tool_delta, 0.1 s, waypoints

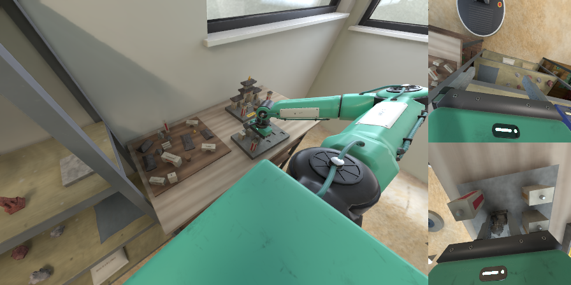R 234 589 538, 0 100 1, -55 -1 84, 33. L -383 257 -65, 0 100 0, -75 0 -66, 110. Base. Head -41 48. Camera 1479, 0 75 67, 100 0 0

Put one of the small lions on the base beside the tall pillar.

R500501502501501500467 L500501500500500500500 B500500500 E501500
